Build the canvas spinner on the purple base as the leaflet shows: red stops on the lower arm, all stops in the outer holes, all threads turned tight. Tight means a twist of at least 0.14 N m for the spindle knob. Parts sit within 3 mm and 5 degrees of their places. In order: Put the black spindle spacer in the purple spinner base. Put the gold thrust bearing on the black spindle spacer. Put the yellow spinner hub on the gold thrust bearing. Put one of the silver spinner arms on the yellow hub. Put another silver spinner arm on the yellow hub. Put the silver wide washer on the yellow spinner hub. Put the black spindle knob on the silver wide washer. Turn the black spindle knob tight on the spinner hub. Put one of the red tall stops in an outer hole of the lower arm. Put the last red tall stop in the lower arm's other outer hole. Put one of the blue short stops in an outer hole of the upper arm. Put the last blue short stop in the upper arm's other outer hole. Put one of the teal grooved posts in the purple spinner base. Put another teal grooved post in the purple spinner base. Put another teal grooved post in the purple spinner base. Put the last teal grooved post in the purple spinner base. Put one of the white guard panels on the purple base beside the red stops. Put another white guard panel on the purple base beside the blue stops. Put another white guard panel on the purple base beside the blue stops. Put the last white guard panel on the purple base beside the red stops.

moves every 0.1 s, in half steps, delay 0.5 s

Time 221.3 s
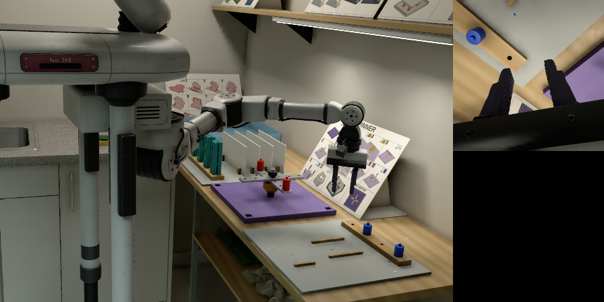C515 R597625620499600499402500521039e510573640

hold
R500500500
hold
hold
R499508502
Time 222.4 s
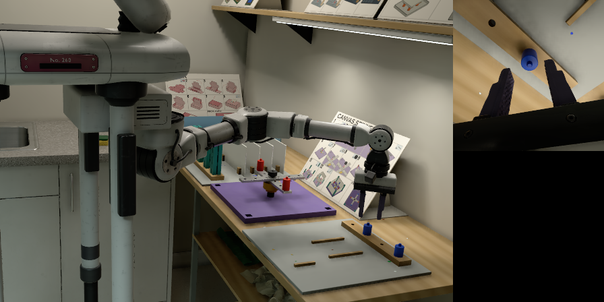C515 R613637607500600499402500521039e526580629

hold
hold
R500484500
R497466505
R485458528
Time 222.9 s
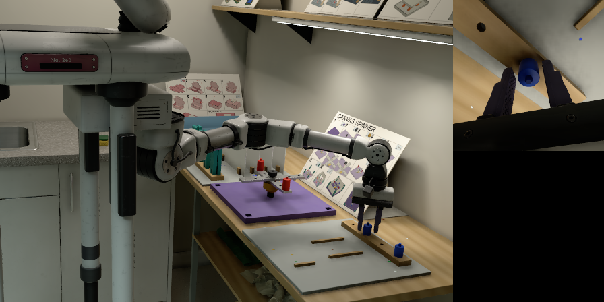C515 R613647607500600499402500521034e526585629

R468462556
R457468577
R453472588
R452474590
R452474590
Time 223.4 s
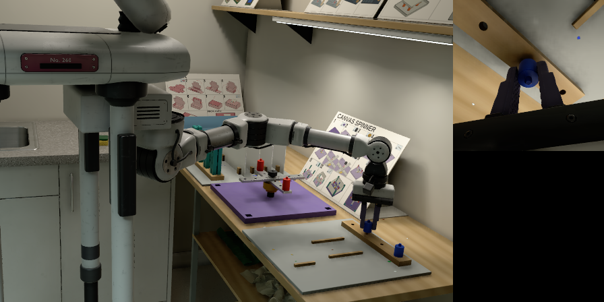C515 R613645607500600499402500521022e526583629

R451476592
R451476592
R452474590
R452474590
R452476590
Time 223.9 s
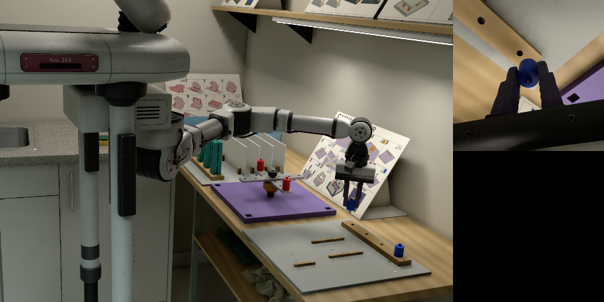C515 R602636628500600499402500521022e513578639

R452476590
R452476590
R452474590
R453474588
R456480583
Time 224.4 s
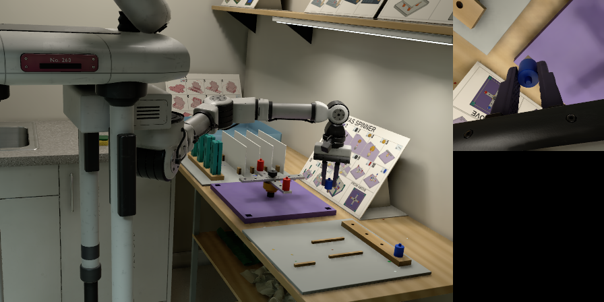C515 R590629650500600499402501521022e500575645

R470500557
R484516530
R494516511
R498506504
hold
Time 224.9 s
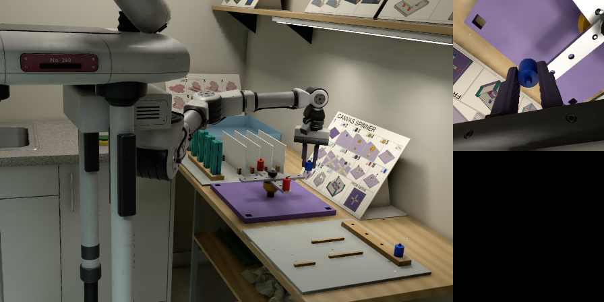C515 R576622676500600499402501521022e491573648

hold
R501514498
R502528496
R501532498
R501528498
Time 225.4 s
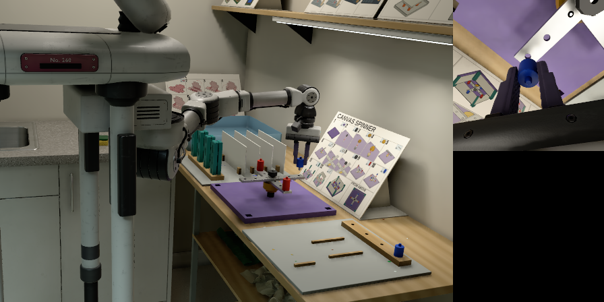C515 R571623685500600499402501521022e490574649

R500522500
R500514500
R500506500
hold
hold
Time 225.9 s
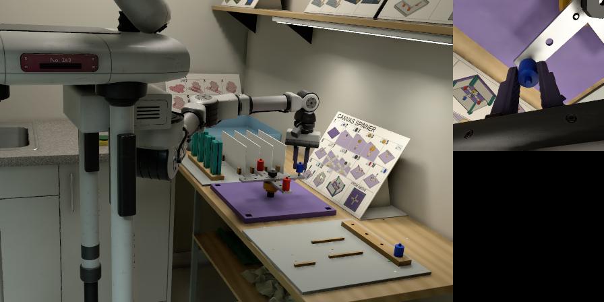C515 R572629684500600499402501521022e489576649

R500500500500500500514
hold
hold
hold
hold
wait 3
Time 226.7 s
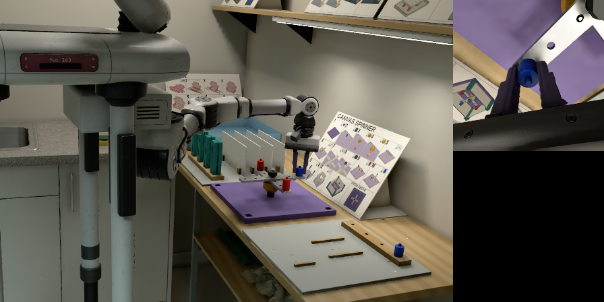C515 R571631684500600499402501521022e489578649

R501474498
R505450491500500500504
R516438465
R529446441
R539472421
R542500411
R547512407
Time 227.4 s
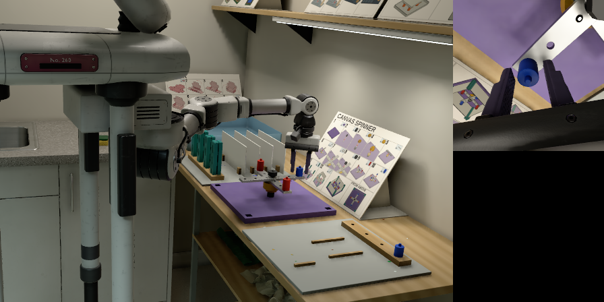C515 R571631684500600499402500521036e489577649

R547512407
R545514406
R544514408
R546514409
R546514409
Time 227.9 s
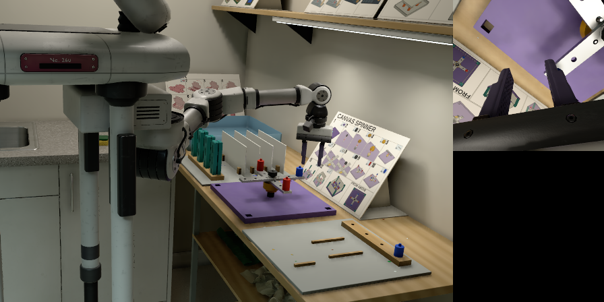C515 R580620668500600499402500521040e493571647

R545514406
R545514406
R547514407
R547514407
R546514409
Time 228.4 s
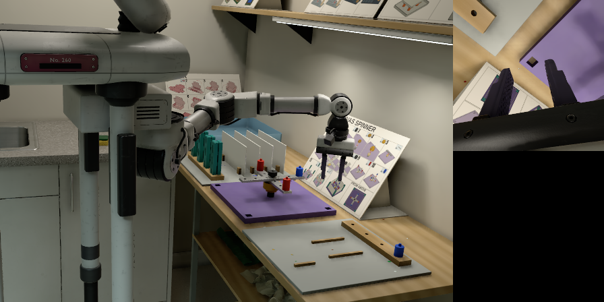C515 R591623645500600499402500521040e503572643

R546514409
R546512409
R545512406
R545514406
R547514407
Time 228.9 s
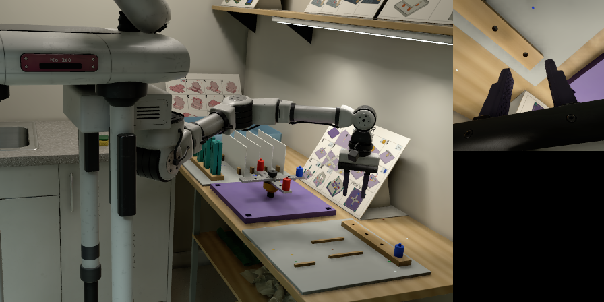C515 R605627618500600499402500521040e517573635

R545514411
R542514416
R528522442
R513528471
R504518493
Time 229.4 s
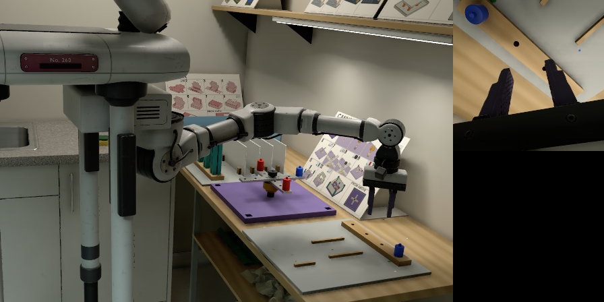C515 R617631593499600499402500521040e532575621

R501506498
hold
hold
R499510502
R499524502
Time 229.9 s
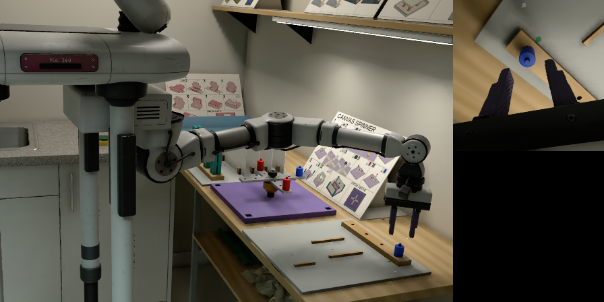C515 R626636575499600499402500521040e543579608

R500544500
R500556500500500500460
R500542500
R502520501
R500506500
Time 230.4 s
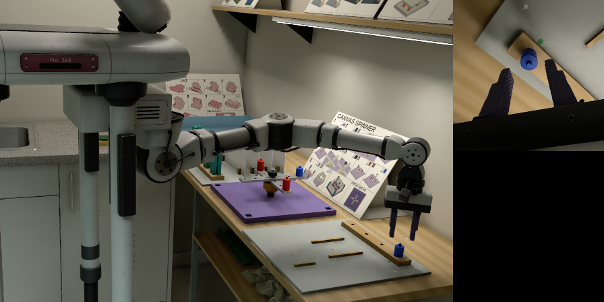C515 R626637575500600499402500521040e543579608

hold
hold
hold
R499486502
R495468504
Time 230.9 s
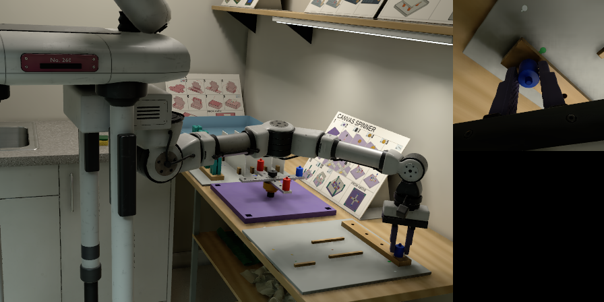C515 R626647575500600499402500521023e543584608

R476460524
R451466546500498500500
R433474562
R425480569499498502500e430490581
R420484571
R420484571501498503500
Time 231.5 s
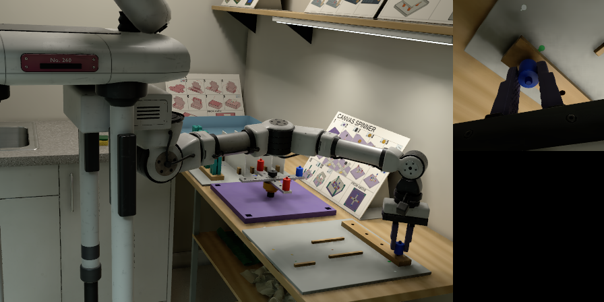C515 R626644575500600499402500521022e543583609

R421484572501496503500
R421482572
R421482572500498500500
R422484570500498500500
R422484570499498502500
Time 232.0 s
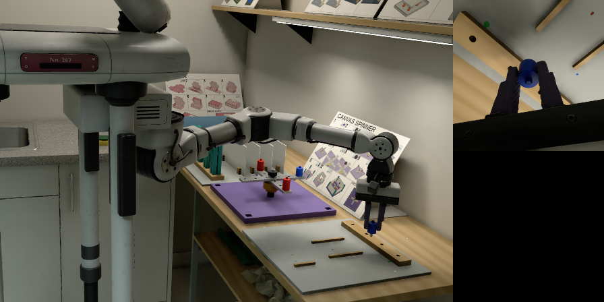C515 R608638591500600499402500519022e527578628

R422484570499498502500
R421484572
R421484572500498500500
R423482573500496500500
R424484571
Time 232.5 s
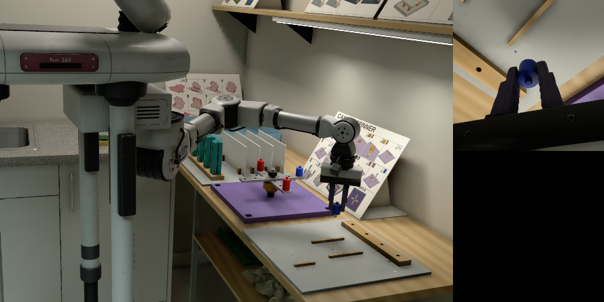C515 R589633608500600500401500517022e504575643

R422484570
R422484570499498502500
R421484572
R421484572502498501500
R424484571502496501500
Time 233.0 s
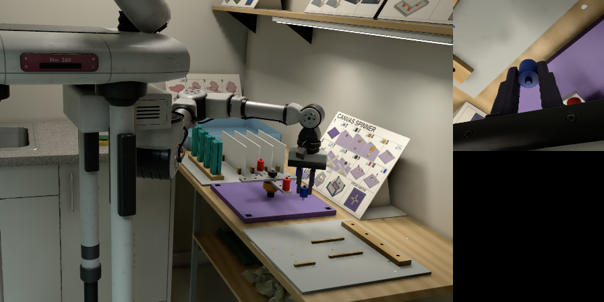C515 R568629627500600499401500515022e479573651

R424482571
R424484571
R427488565500498500500
R449504545
R474518523
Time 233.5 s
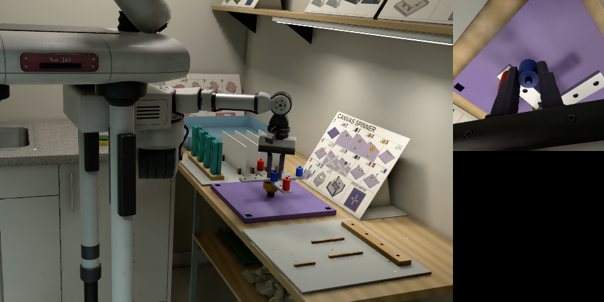C515 R547625646500600499401500513022e455572651

R493516510
hold
R500500500
hold
R501502498
